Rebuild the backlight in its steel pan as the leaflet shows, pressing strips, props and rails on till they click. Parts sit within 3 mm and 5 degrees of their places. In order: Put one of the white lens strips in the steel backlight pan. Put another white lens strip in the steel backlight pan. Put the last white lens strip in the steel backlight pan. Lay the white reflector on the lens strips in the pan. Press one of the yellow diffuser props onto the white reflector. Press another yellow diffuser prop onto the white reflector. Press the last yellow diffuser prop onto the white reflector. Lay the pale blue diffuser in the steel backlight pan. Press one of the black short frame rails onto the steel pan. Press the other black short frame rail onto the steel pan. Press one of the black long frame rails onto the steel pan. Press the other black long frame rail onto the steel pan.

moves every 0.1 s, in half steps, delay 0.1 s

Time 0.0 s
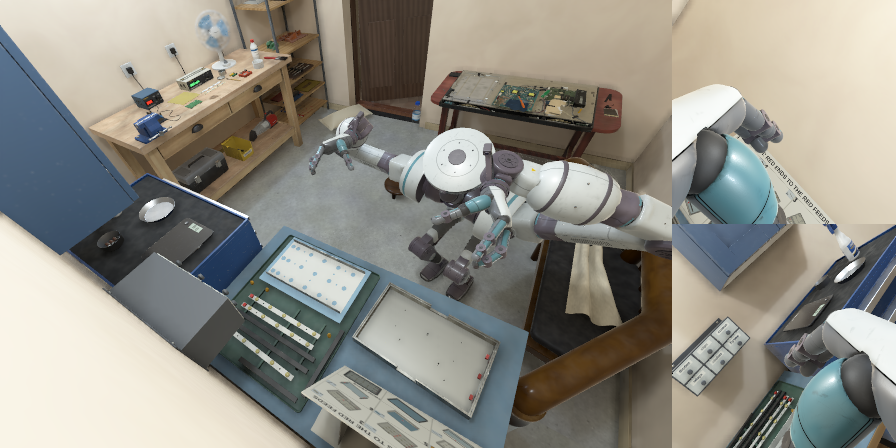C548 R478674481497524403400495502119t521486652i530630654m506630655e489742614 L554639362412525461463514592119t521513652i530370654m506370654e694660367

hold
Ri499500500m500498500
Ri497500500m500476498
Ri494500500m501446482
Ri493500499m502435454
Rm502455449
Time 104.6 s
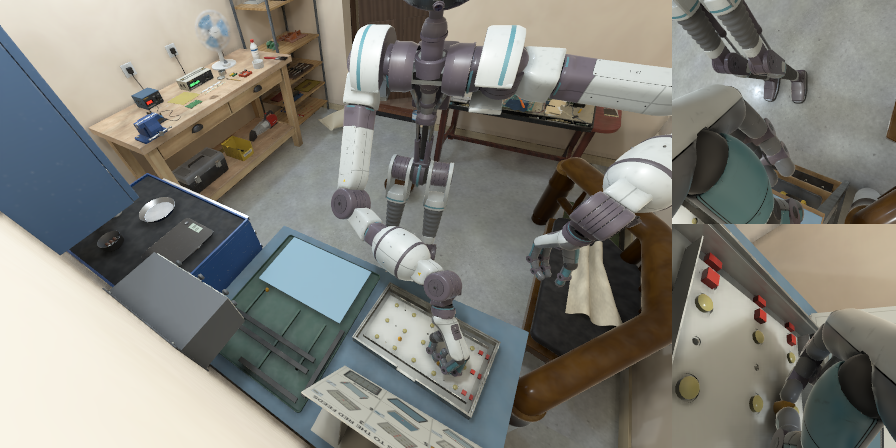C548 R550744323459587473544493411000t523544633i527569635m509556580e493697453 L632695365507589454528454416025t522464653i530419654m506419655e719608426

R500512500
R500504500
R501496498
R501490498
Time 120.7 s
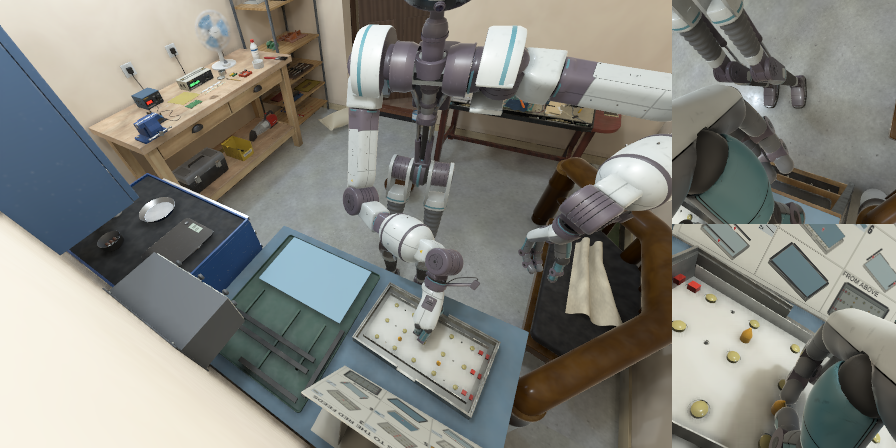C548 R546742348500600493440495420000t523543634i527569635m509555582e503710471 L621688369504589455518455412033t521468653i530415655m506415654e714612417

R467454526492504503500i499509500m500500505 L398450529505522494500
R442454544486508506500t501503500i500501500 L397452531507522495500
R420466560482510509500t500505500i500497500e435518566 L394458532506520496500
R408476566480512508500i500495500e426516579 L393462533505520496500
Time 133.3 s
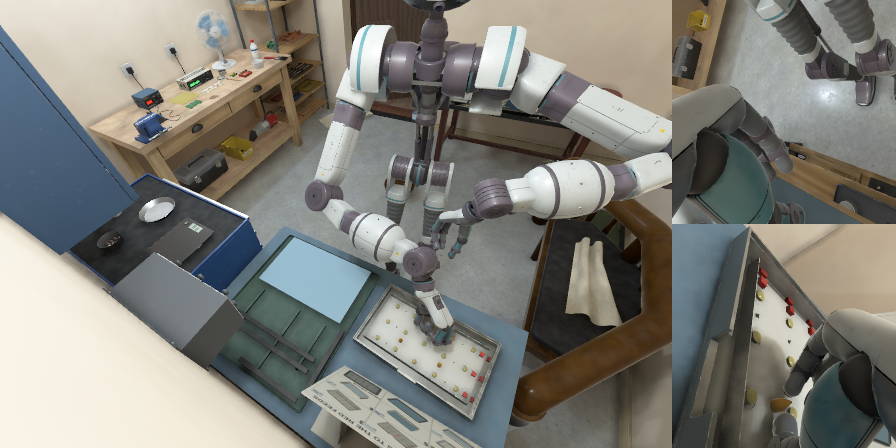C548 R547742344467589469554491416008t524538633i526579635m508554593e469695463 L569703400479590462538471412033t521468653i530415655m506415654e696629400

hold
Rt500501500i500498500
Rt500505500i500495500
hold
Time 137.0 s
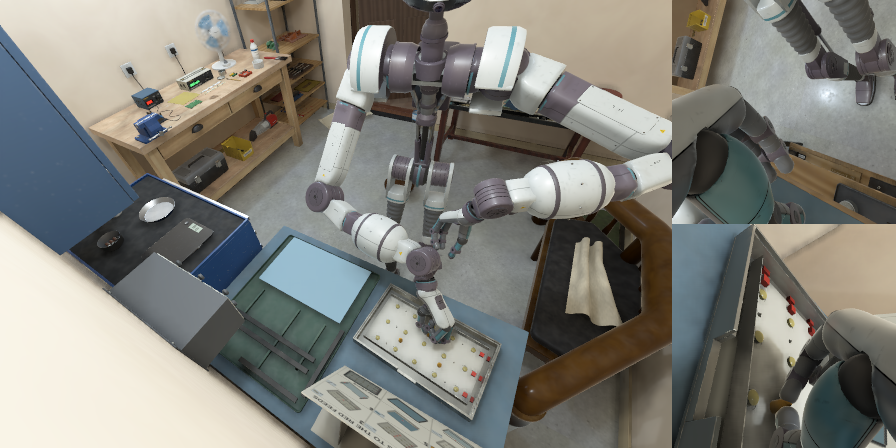C548 R547743344466589470554492416000t524545634i528569636m509556579e469695462 L569703400479590461538471412033t521468653i530415655m506415654e697629400

hold
Rt501505498i501495498
R501496503t499500500i500501500
R501498503
Rt500499500i500502500
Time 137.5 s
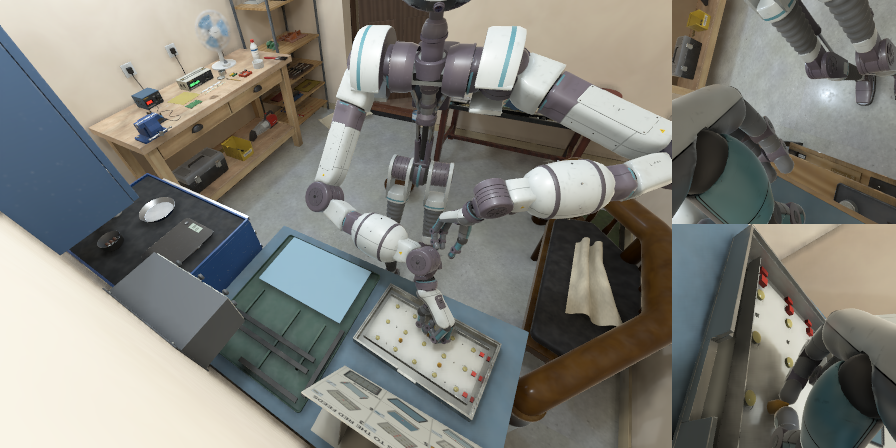C548 R547742344466589469554492416000t524544634i528569636m509556579e469694462 L569703400479590461538471412033t521468653i530415655m506415654e697629400

Rt501498500
Rt501496500i499505500m500499506
Rt500495499i499506499m500498509
Rt500497499i499505500m500498509
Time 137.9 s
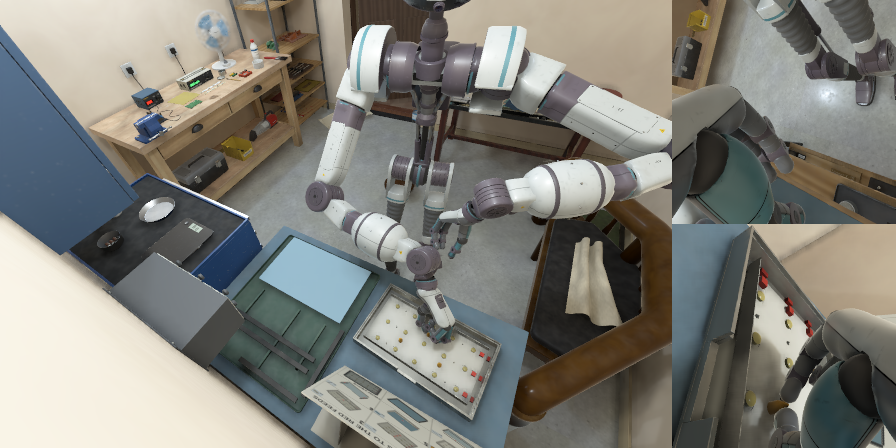C548 R547742344466589469554492416002t524542634i527573636m509555583e469694462 L569703400479590462538471412033t521468653i530415655m506415654e697629400

Rm500500507
hold
Rm499501503
R500502500
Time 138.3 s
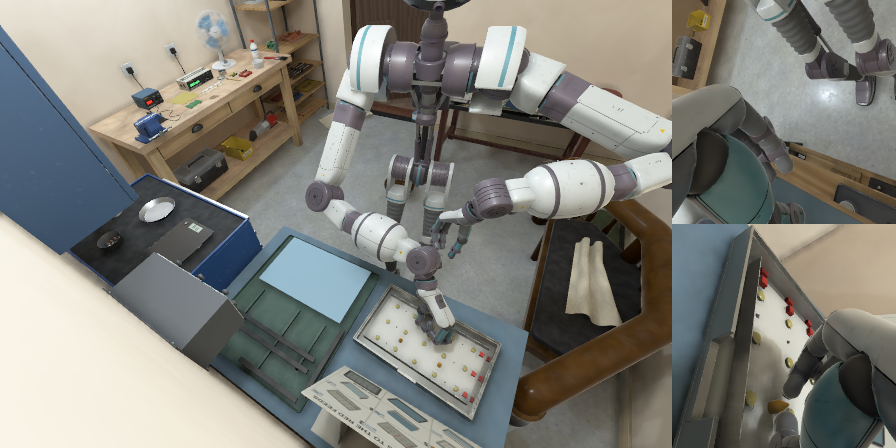C548 R547742344466589469554492416006t524539633i527577636m509554592e469694462 L569703400479590462538471412033t521468653i530415655m506415654e697629400

Rm500500501
R500502500
R500502500
hold
hold
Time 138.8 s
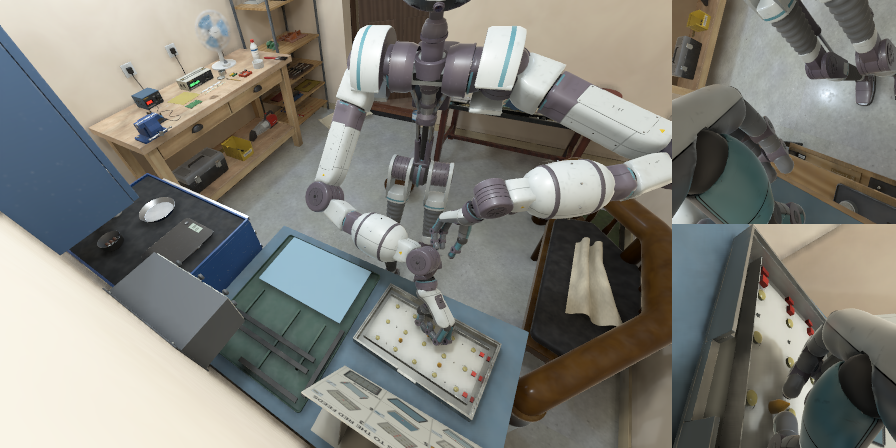C548 R547742344466589469554492416006t524539633i527577636m509554593e469695462 L569703400479590462538471412033t521468653i530415655m506415654e697629400

hold
R497474501 L511494514
R488450501499502497500t500502500i500498500 L518488527
R452444502498510490500t500505500i500495500 L516488526
R414462510498518481500i500495500
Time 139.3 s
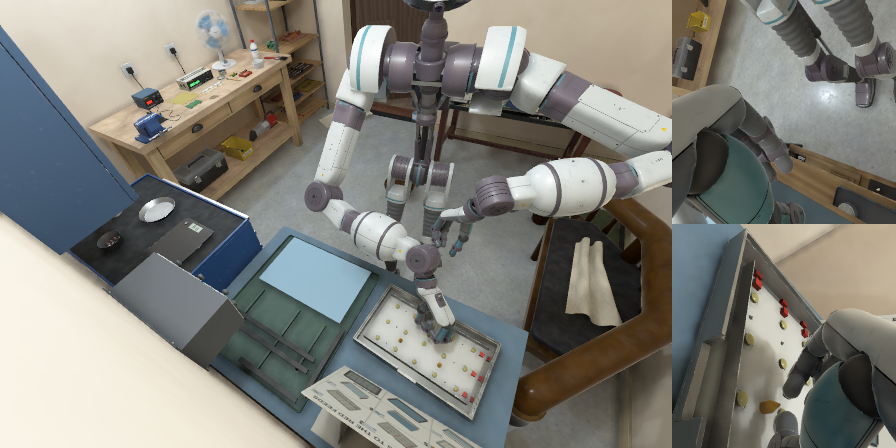C548 R545736344467589469553490416004t524541633i527576636m509554593e465693463 L572702403479590461538471412033t521468653i530415655m506415654e699628402

R385480518499524475500t500504500e431500566
R380484524498526472500t500500499i500498499e429500574
R383490532498528472500t501503498i501496498m500500498e433500583
R387494541498528472500t500501500i500499500m499500500 L495498497
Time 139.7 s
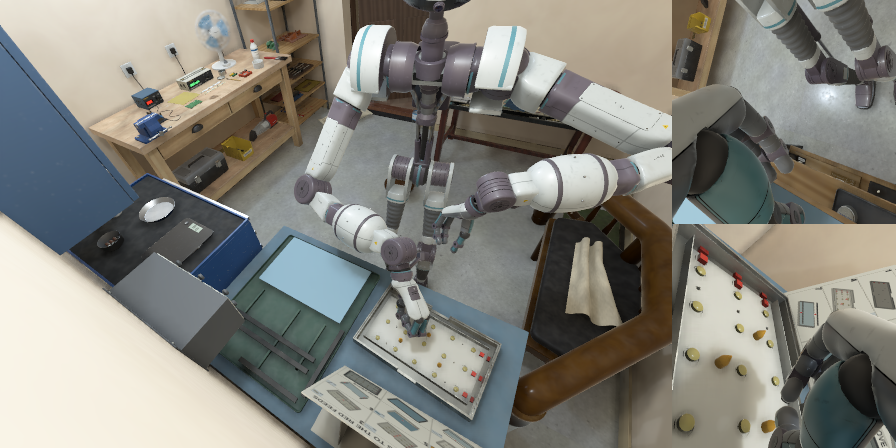C548 R524731348478594473536482409000t524544633i527571635m509554593e452693478 L572702404479590462538472412033t521468653i530415655m506415654e699628402

R392494548498528472500t500501500i500498499m500500499 L460482491504508500500
R393500556499528470500t500499501i500501501m500500501 L418464485510516498500
R396506559499528470500t500500501 L391452489513524497500e383526407
R394508563498528472500 L386452500512524495500e374520409
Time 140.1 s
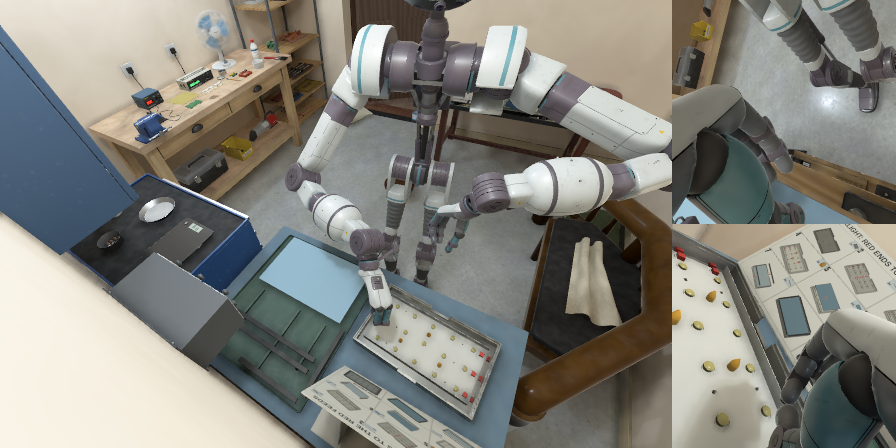C548 R503730358492596475514476404000t524546633i527570635m509554592e442694498 L562697402476591467532475409033t521468653i530415655m506415654e686632391

R401508571498528472500 L386456516509526496500e367518417
R407504576498528472500 L387460528505526496500e360516427
R412508581500530473500 L390472536502526496500e356516436
R414508582499530475500 L388482540497524496500e351514444
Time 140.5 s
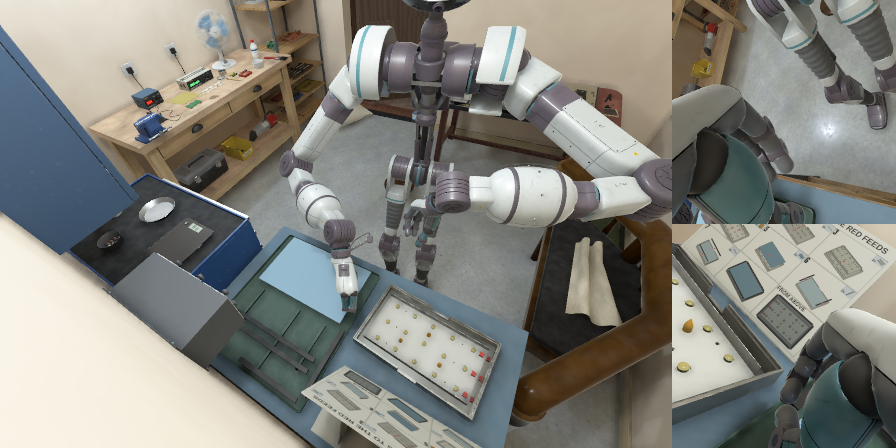C548 R484732373506596474490474404000t524546633i527570636m509554593e435691520 L539689406475594477514480403033t521468653i530415655m506415654e658635376

R414512584501530476500 L387494541493524496500e348514454
R414508584501530476500 L386502543490524497500e345510466
R416506585501530476500 L391514548487524495500e344508477
R419508589501530476500 L393526551484524496500e344508486
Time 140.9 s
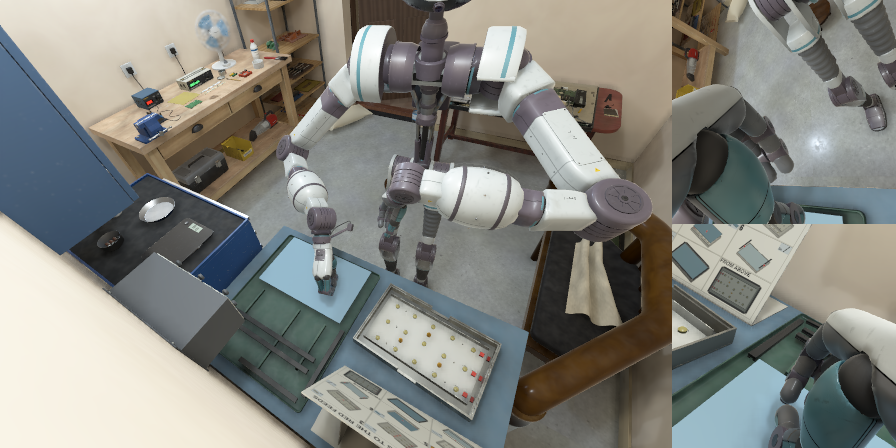C548 R468733389517594471466478409000t524546633i527570636m509554593e431685542 L516688414473594477497475403033t521468653i530415655m506415654e627637369

R421504590500530478500 L398538551479524496500e347508496
R420502587501532480500 L400546548475524496500
R419500584503532481500 L406558549472522497500
R419500584503532481500e495448585 L411568547470522498500
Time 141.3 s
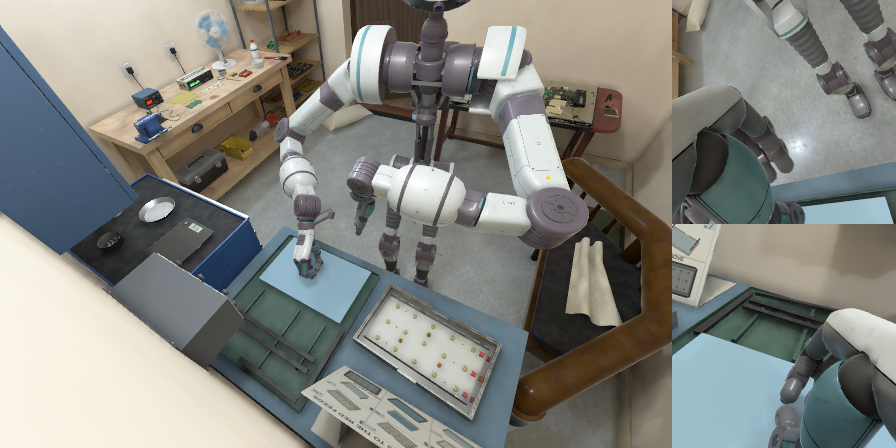C548 R452733407525591467444485418000t524546633i527570636m509554593e429676562 L496696424472591468480462410033t521468653i530415655m506415654e596639370

R415496583502534483500e497446581 L420578542467520499500
R415494580501534485500 L426584539464520500500
R413494579502534487500 L436594533464520500500
R415496574502532487500 L444596526464518500500
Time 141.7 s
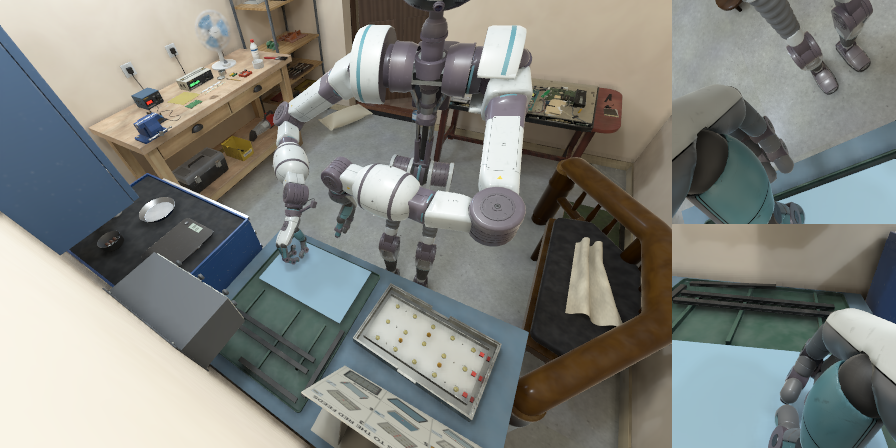C548 R435733423527588461426494433000t524546633i527570636m509554593e429666578 L479711432468582452468443424033t521468653i530415655m506415654e571642378

R433510558502526492500 L457588510470514501500
R454528537502518496500 L470576498481508502500
R479528519501510498500 L487546491490504502500
R494512504 L499520493497502501500
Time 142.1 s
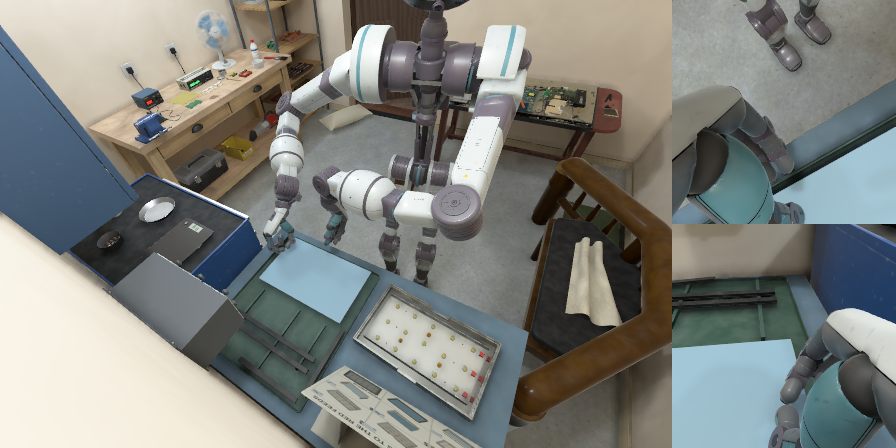C548 R423735434526587457416498446000t524546633i527570636m509554593e433665585 L471727433464573441462431438033t521468653i530415655m506415654e561646385

hold
hold
hold
hold
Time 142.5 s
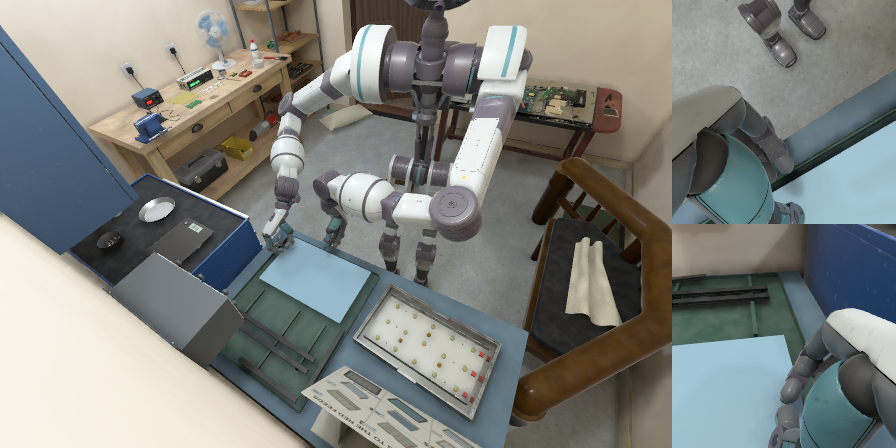C548 R423736434526587457415499447000t524546633i527570636m509554593e434665585 L471728432463572441461431439033t521468653i530415655m506415654e561646385

R499518502e501504498
R497534501 L500500500
R497536501502500501500
R496522500
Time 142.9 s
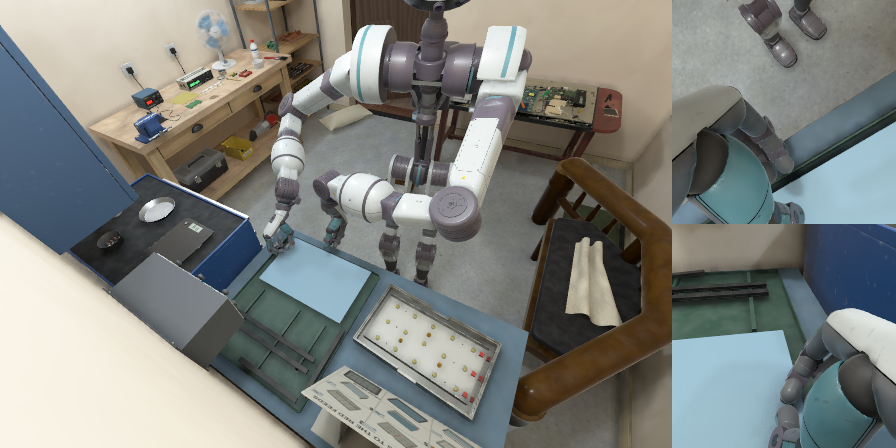C548 R423740434526587458416499446000t524546633i527570636m509554593e434667584 L471729433463572441461431439033t521468653i530415655m506415654e561647384

R497514501 L497502496
R501518503500500500500t499500500 L496508494
R499518502 L495510493
R499518502 L494510490
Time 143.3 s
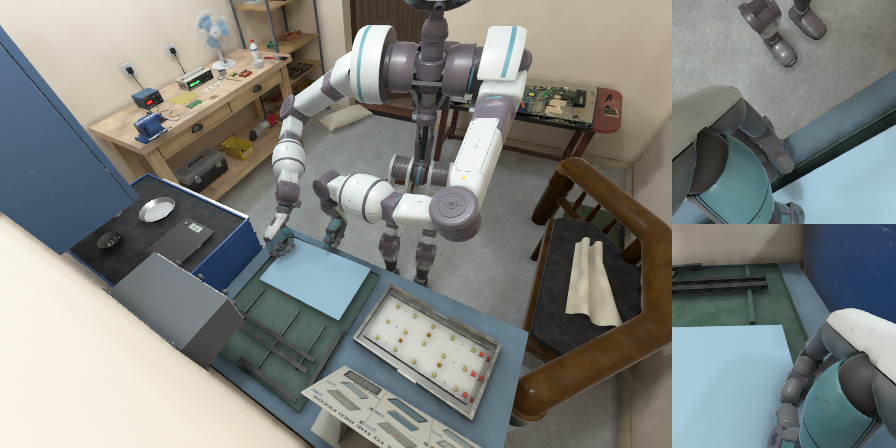C548 R422743434525587458416498446000t525547633i527570636m509554593e435669584 L470729432463572441462431439033t521468653i530415655m506415654e561647385

R499514502t498499501 L490512484
L487512478
L488510480
R500504500t498498501 L489504486
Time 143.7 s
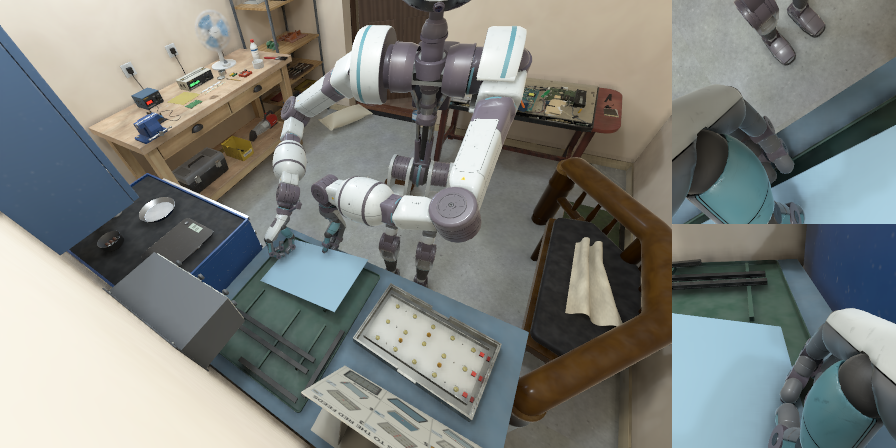C548 R422744434525587458416499446000t525547632i527570636m509554593e436669584 L468731428463572441461431439033t521468653i530415655m506415654e561647385

R500500500 L490502488
R500494500t498498502 L492500489
R502486501 L495500493
R503476499t499498502 Lt500498500i500501500m500499500
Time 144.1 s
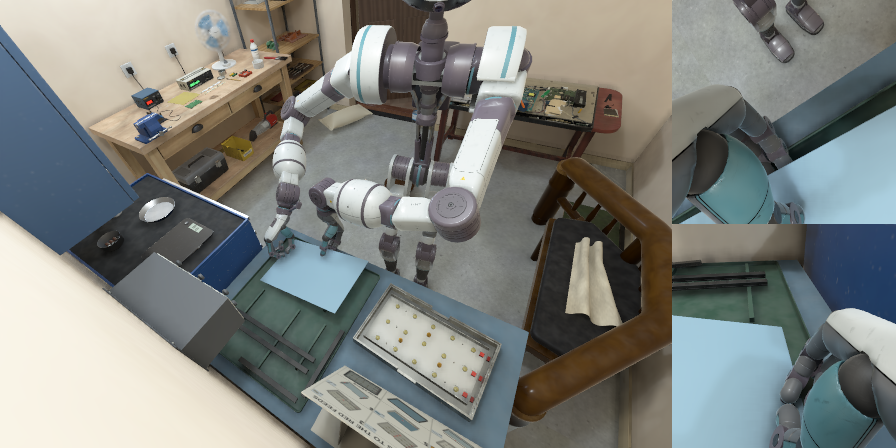C548 R422743434525587458416499447000t523546633i527570636m509554593e435669584 L467732426463572441461431439033t521468653i530415655m506414654e561647385

R503446499 L502496501494500504500t500497500m500501500
R499414497499500502500t500499500e469450504 L504492505487500507500t501490498i500505499m500503499
R488396489499506506500e468454502 L505492507484500510500t502480495i500512497m500507498
R473394477499512511500t501499499i499502500 L503492508486500511500t502478493i500515496m500507498e502510505
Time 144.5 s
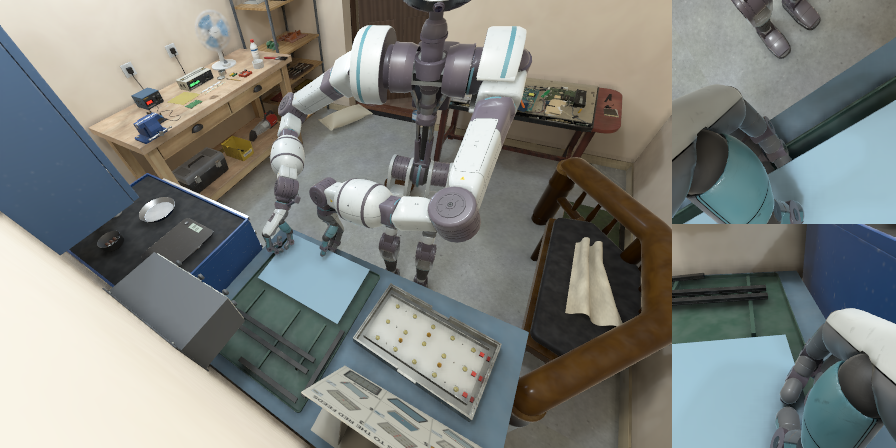C548 R422731434524587457415497447000t523544634i527570636m509554593e431661585 L467731426461568438464426443024t522461652i530418654m506416654e560646385

R459400466499518515500t501497499i499505500 L503498508486500511500t502477491i500516494m500508497e505526507
R449398454497522519500t501493499i499508500 L503492504484500510500t501487494i500510496m500505498e505524507
R447404450498526521500 L503494504484500510500t501487495i500511496m500504499e499514506
R446408448499530524500 L504496506484500510500t501489495
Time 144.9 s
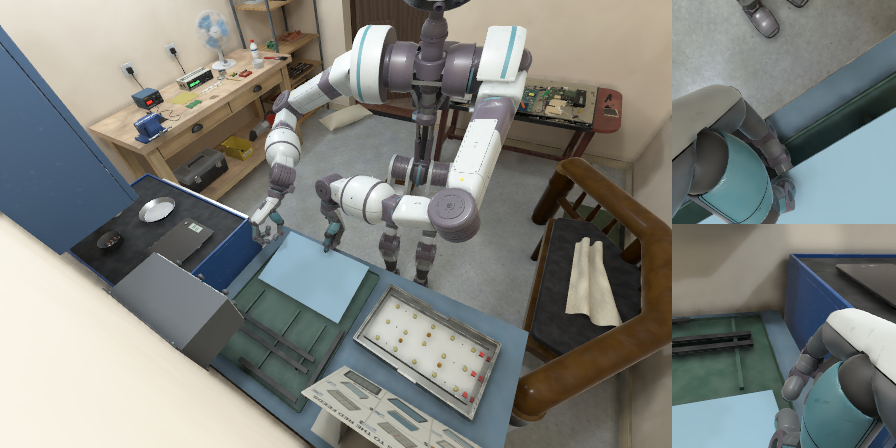C548 R413711427509588454410488458005t524540633i526577635m509554593e428664578 L467729427457558431469418451000t524445647i530428651m506425651e561650386

R447408446501530525500t500499500 L502496505484500510500t502484493i499516494m500506499e498510508
R445414445503530526500 L503498504484500510500t502484493i499517494m500507499e502520510
R440416442504530527500e501566384 L503498504484502510500t502483493i500518494e505528512
R436418441506532528500e509570372 L503498504484502510500t502481492m500506498e505528512
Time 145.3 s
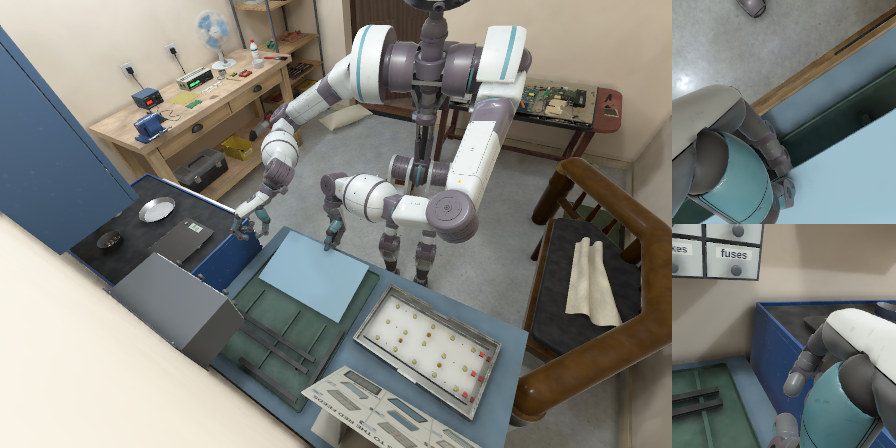C548 R401693417485588455407473477009t524538633i526579636m509554593e425673559 L467728427453547425475412460000t523445648i529429652m506427652e561653388

R436424441505532530500e503548371 L501498503484500510500t502480491i500518493m500507498e505528512
R434430444503530529500e487518384 L502496501484500510500t502479491i499519493e505526512
R454458463503520520500 L501496503490500506500t502478490m501507497
R478482482 L501496503i499520492m501508497
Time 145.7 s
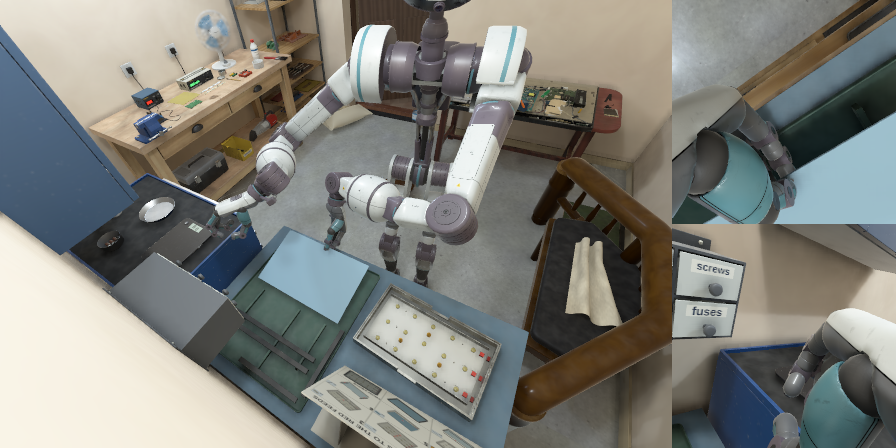C548 R387678406462585463410457495008t524538633i526579636m509554593e424679537 L468727427450535421481407470000t523445649i530429653m506428652e562659390

R496496498 L494470495t502476489i499521491e507504499
L490444488e508492493
L489426481
L489422478
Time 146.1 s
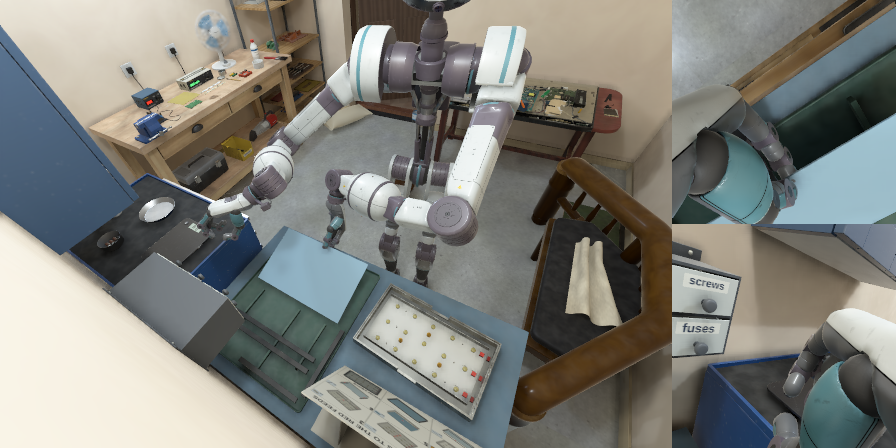C548 R386677406459584464411455496008t524538633i526579636m509554593e424679537 L466720426450535421481406470000t524446650i531430653m506429653e563656389

L489426481
L488428483
L492450489t503474487i498519492
L496476494
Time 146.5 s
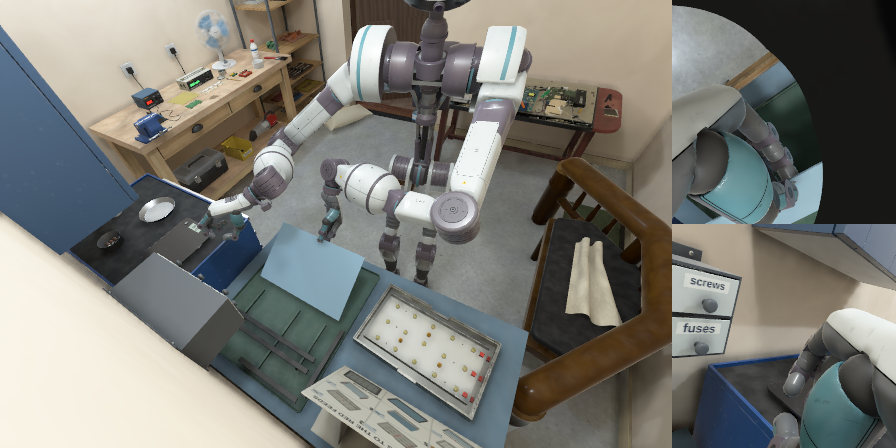C548 R386677405459584464411455496008t524538633i526579636m509554593e424679537 L464705422450536421481407470000t523447651i531430653m506429653e562649385

hold
hold
hold
L530484472
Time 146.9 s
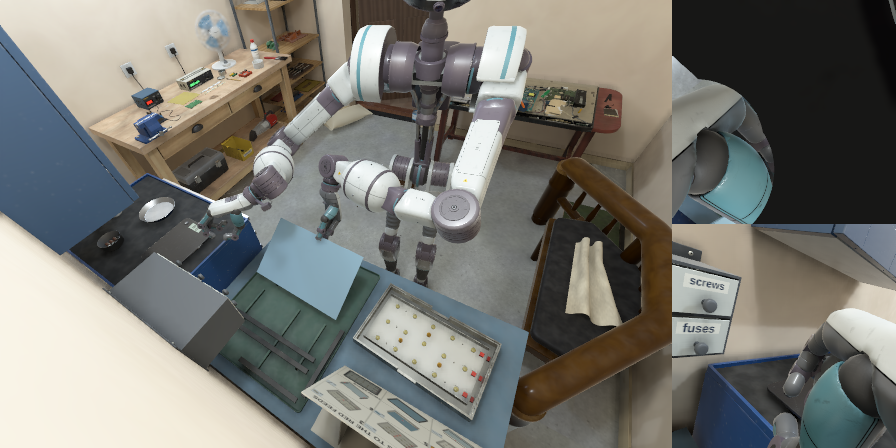C548 R386677406459584464411455496008t524538633i526579636m509554593e424679537 L464704422450535421481406470000t523447650i529430653m506429652e562649385

R500500500 L559466445503498499500
L581458424505498498500
L584462424505500498500
L585468425505500498500
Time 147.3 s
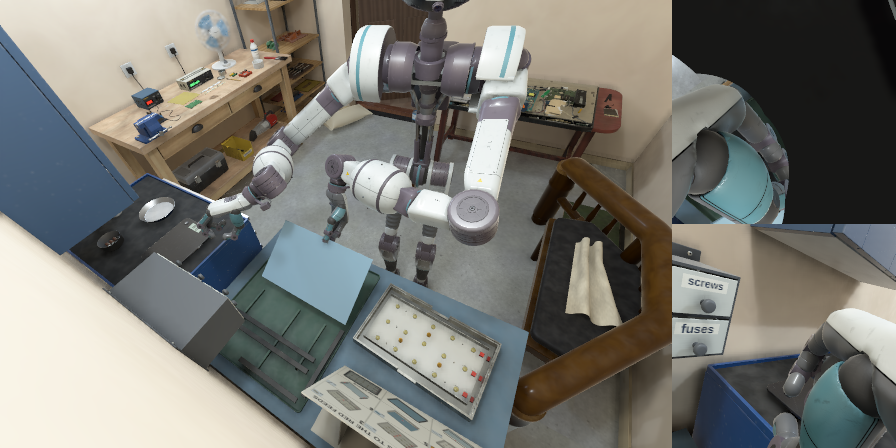C548 R386677405459584464411455496008t524538633i526579636m509554593e424679537 L475698412451538422480408468000t523447650i528430653m506429652e579643376

L583468425504500497500
L583472425505498496500
L583474425505500496500
L584476424506500496500
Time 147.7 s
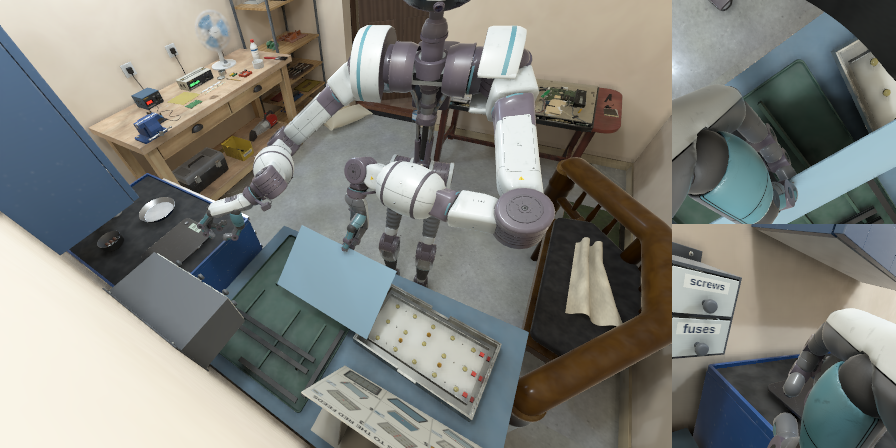C548 R385677406459584464411455496008t524538633i526579636m509554593e424679537 L492692397451542423478409464000t523447650i528430653m506429652e602636369

L586480423505500496500
L585480425505500496500
L585482426505502496500
L586484427505502494500
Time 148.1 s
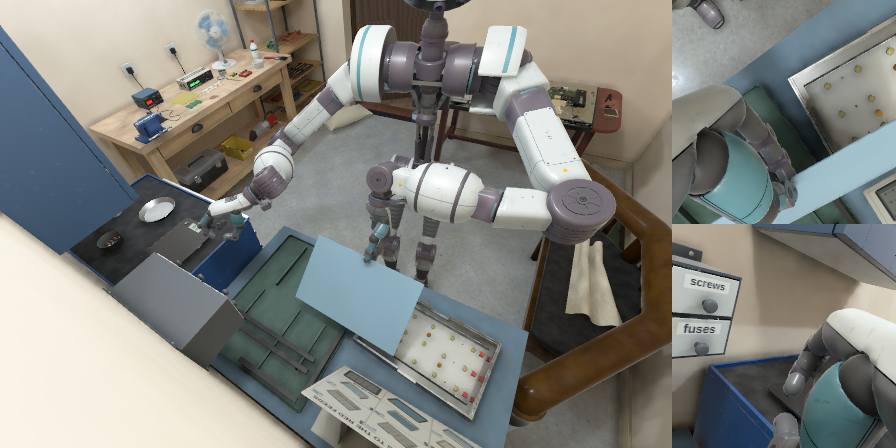C548 R386677405459584464411455496008t524538633i526579636m509554593e424679537 L509688382452547426475412460000t523447650i528430653m506429652e626629367

L589486426505502494500
L591488427505502496500
L590494429506502496500
L592496430505502496500
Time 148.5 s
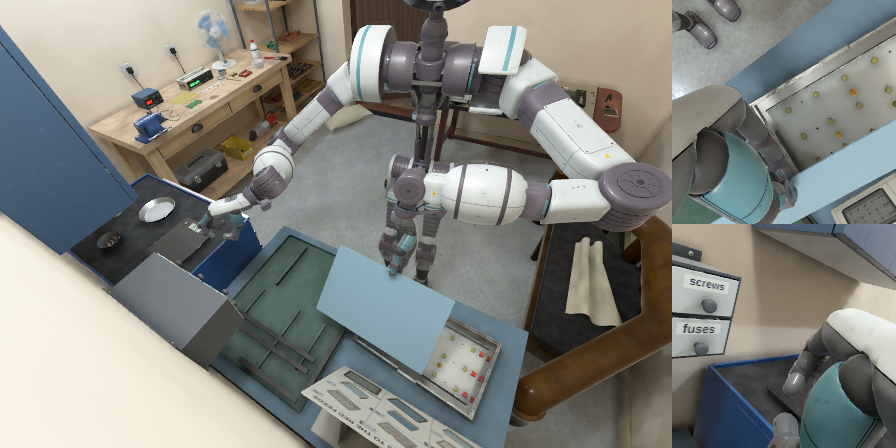C548 R386677405459584464411455496008t524538633i526579636m509554593e424679537 L527686367452552429471414457000t523447650i528430653m506429652e649623370

L592496430505502494500
L593500433505502494500
L588506437505502496500
L566526453
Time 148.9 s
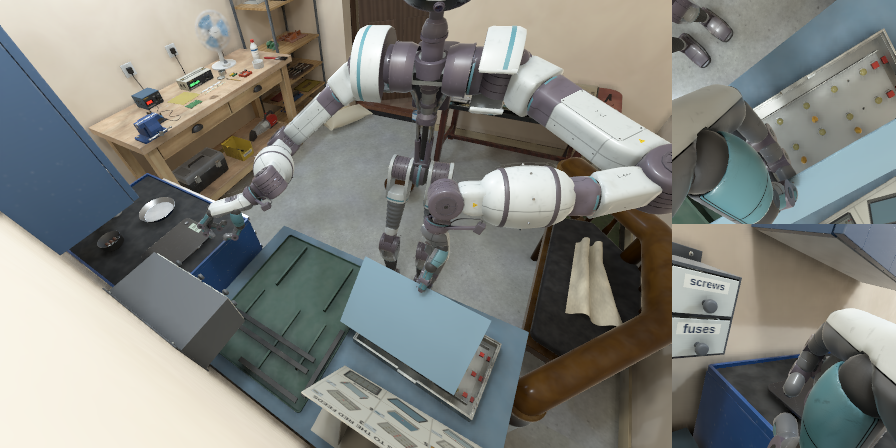C548 R386677406459584464411455496008t524538633i526579636m509554593e424679537 L545686354453557432467418454000t523447650i528430653m506429652e668618377

L539540468501500498500
L514534487t503473486
L503512495
hold
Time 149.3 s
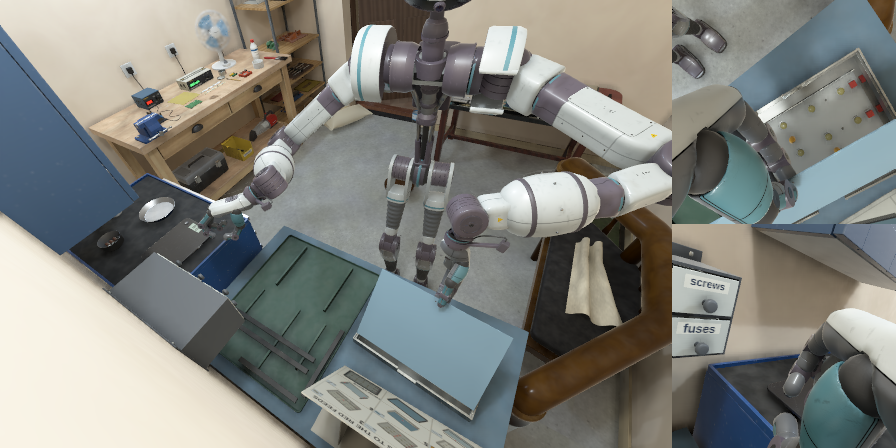C548 R386677405459584464411455496008t524538633i526579636m509554593e424679537 L552693348454558433466419453000t523447650i528430653m506429652e672620380

hold
hold
L496502500502502496500
L489504499504502493500
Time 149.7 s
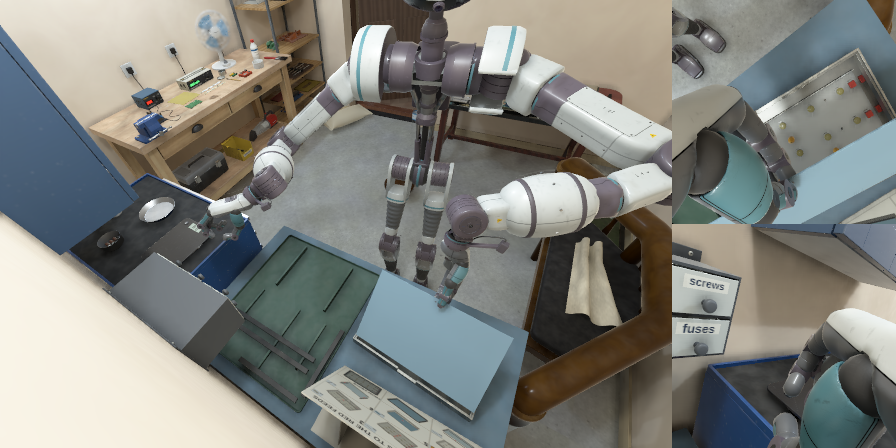C548 R386677406459584464411455496008t524538633i526579636m509554593e424679537 L552692348454558433466419453000t523447650i528430653m506429652e672620379

L488506496
L492508494
L496508495
L496506498500500500500
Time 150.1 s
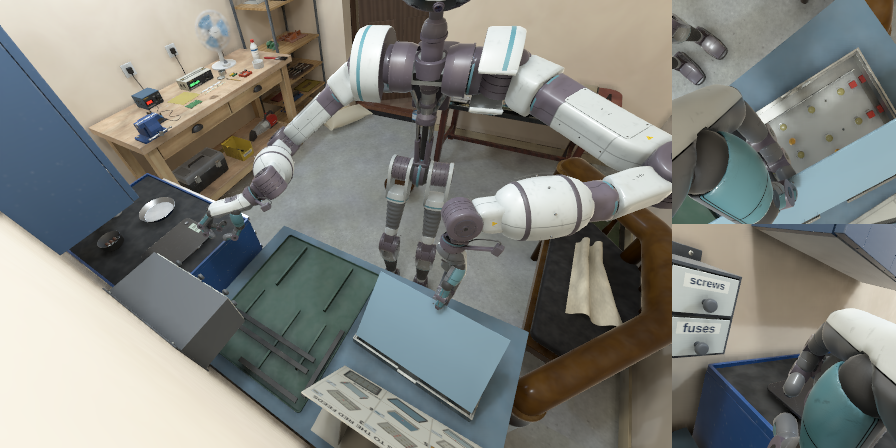C548 R385677405459584464411455496008t524538633i526579636m509554593e424679537 L550694347455561434463421452000t523447650i528430653m506429652e669620378

L496508494
L499510488501500503500
L500508491
hold
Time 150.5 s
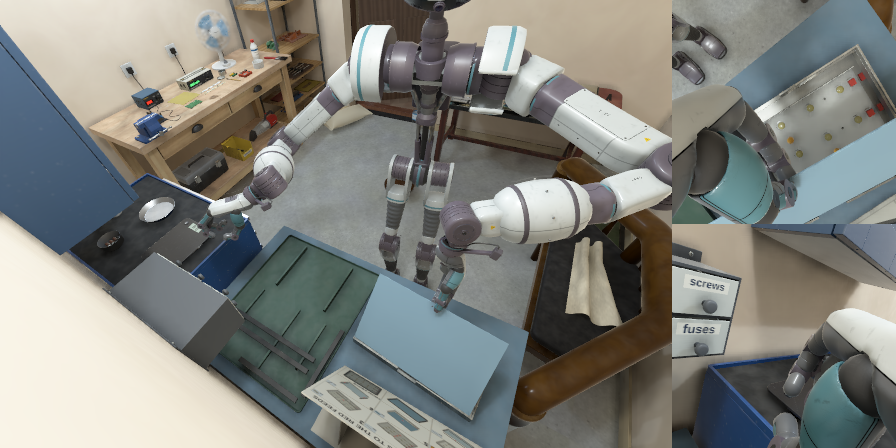C548 R386677406459584464411455496008t524538633i526579636m509554593e424679537 L550696346455561435463421451000t523447650i528430653m506429652e668621378

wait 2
L499500497
hold
L502498496
L505498496
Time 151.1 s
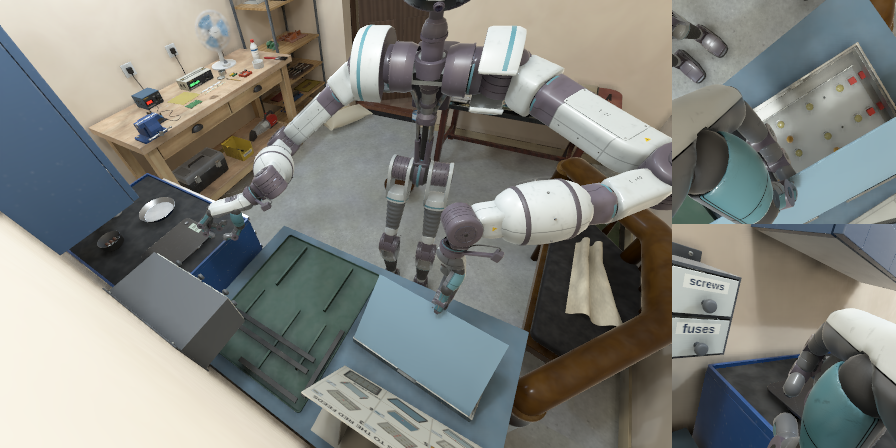C548 R386677406459584464411455496008t524538633i526579636m509554593e424679537 L550696346455561435463421451000t523447650i528430653m506429652e668621378

L504500497
L501502498
hold
hold
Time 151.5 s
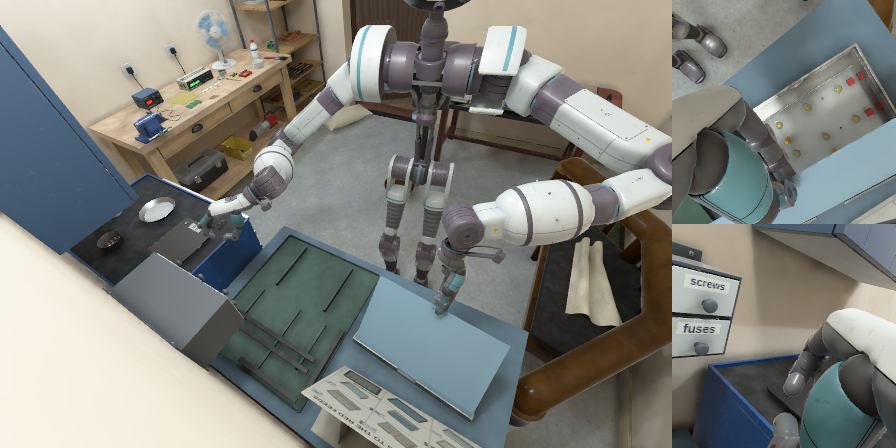C548 R386677406459584464411455496008t524538633i526579636m509554593e424679537 L550696345455561435463421451000t523447650i528430653m506429652e669621378

hold
L497500501500500500500t502486494i501510496m500504498
L496498500t501500500i500501500m500501500
L498500504501502498500t500501500i500499500m500499500
L505506512503502499500t500499500i499500500m501500500
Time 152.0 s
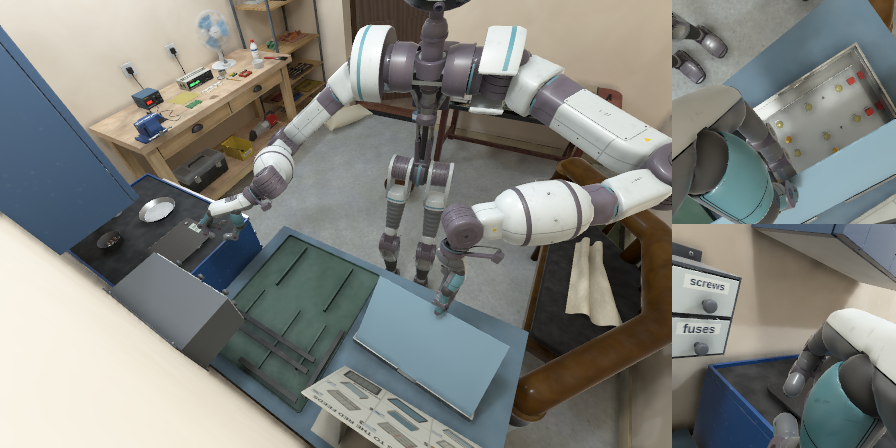C548 R386677405459584464411455496008t524538633i526579636m509554593e424679537 L550696345455561435463421451000t523449651i529429654m506428653e668621378

L512514520505502498500m500499500e511496505
L520520523508502497500t500499500i500500499e512496506
L522526527512502495500t500500499i500499500m500499500
L521536529513502493500i500499500
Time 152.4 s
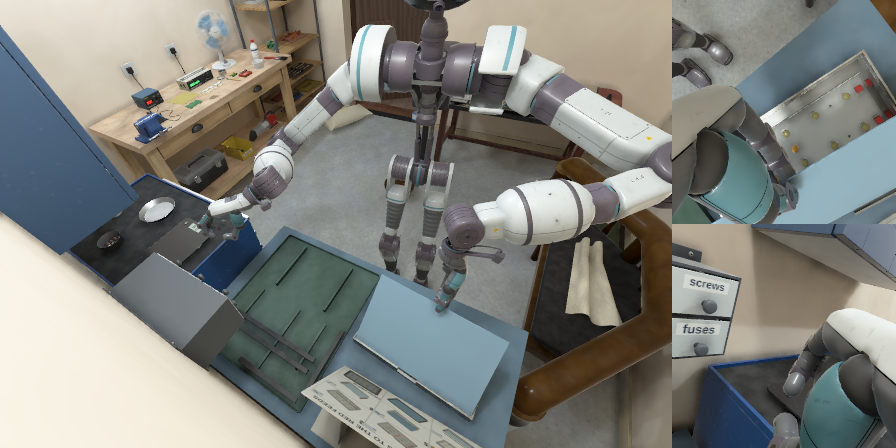C548 R386677406459584464411455496008t524538633i526579636m509554593e424679537 L553700350455566439460425448001t523449651i528427653m506427653e670621379

L517536524513502493500t500502499i500498500m500498499
L515536519510500494500
L512534515510500494500t500502500i500498499m500497499
L511536514508500493500m500498500
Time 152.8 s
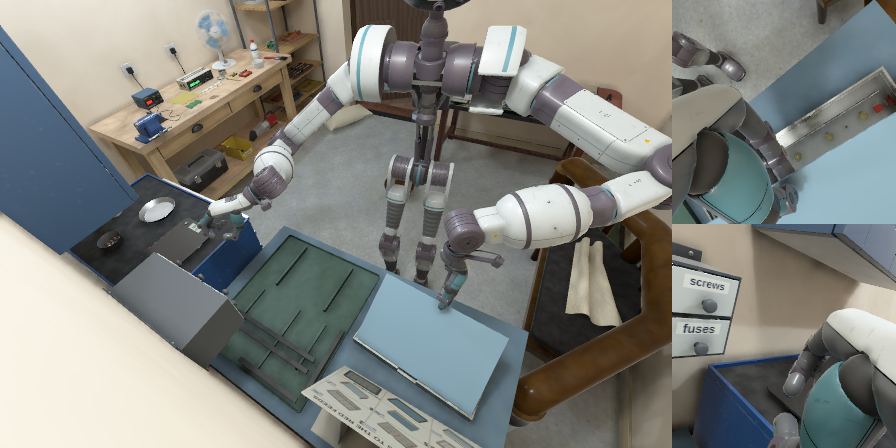C548 R386677406459584464411455496008t524538633i526579636m509554593e424679537 L557708354458572444457430443006t523450650i528425653m506424652e670623379

L511542514511500492500
L512554517512500490500t499506501i500497500m500498501
L511558514513500491500t499509502i501496501m500497501
L510558512512500490500t499510503i501494502m499496502
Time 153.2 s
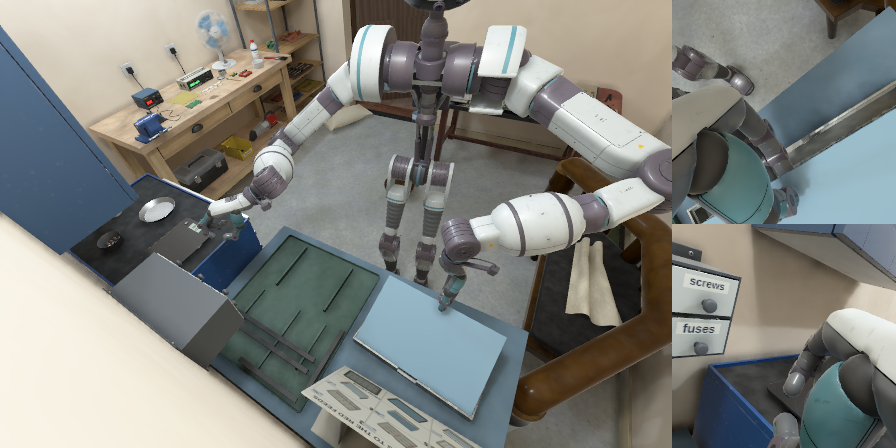C548 R386677406459584464411455496008t524538633i526579636m509554593e424679537 L559718357462578450453438438014t522456651i529421653m506421653e668627379

L507548508511500492500t499507502i501495502m499496502
L504536506508500493500t499506501i501497500m499496501
L502532501507500495500i501500500m500497500e483508494
L501538503507500495500i500501500e479510492
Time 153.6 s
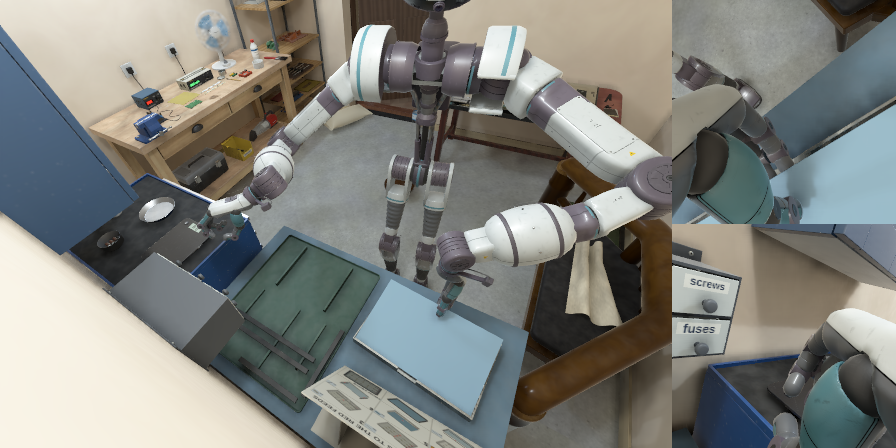C548 R386677406459584464411455496008t524538633i526579636m509554593e424679537 L560726359466583455450444434028t521464653i530416655m505415655e664630378

L500542500508500493500m500500499
L500540500508500493500t500502500i500500499
L499530497507500495500i500500499
L500520500
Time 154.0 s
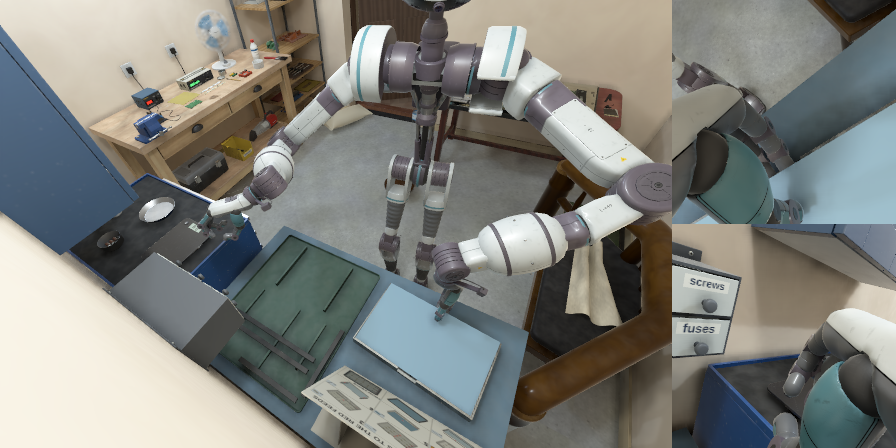C548 R386677405459584464411455496008t524538633i526579636m509554593e424679537 L560734359470587460448450431030t521466653i530415654m505415654e660633376

L505506507505500496500
L512496515507500495500
L510488512i500501500m500501500
L503488504i500502500m500502500
